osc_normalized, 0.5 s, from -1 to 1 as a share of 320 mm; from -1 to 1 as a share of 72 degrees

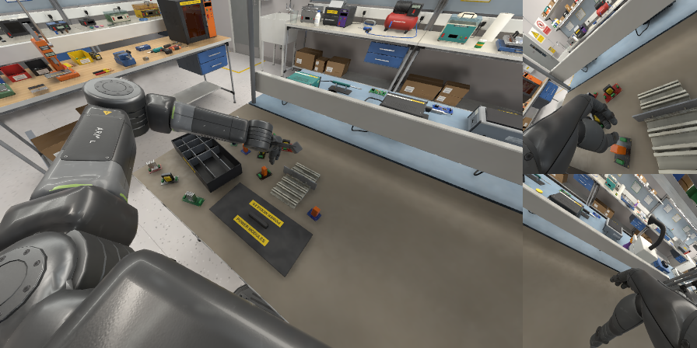R 381 -418 1174, 0 0 -100, 88 -48 0, 96, tips 15 -12 123, 21 106 124, 4 106 125, -13 107 122, -28 104 102. L 523 179 943, 6 1 -100, -100 -4 -6, 11, tips 15 -34 125, 24 -59 126, 6 -60 126, -10 -40 66, -22 -39 59. Base. Head 23 49. Camera 71 30 1417, 59 26 -77, 40 -92 -1

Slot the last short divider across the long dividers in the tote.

[0.001, -0.002, -0.001, 0.000, 0.000, 0.000, -1.00, 0.000, 0.000, 0.000, 0.000, 0.000, 0.000, 0.000, 0.000, 0.000, 0.000, 0.000, 0.000, 0.000, 0.000, 0.000, 0.009, -0.294, -0.046, -0.006, 0.002, -0.221, 0.78, 0.000, 0.000, 0.000, 0.000, 0.000, 0.000, 0.000, 0.000, 0.000, 0.000, 0.000, 0.000, 0.000, 0.000, 0.000, 0.000, 0.000, 0.000, 0.000, 0.000]
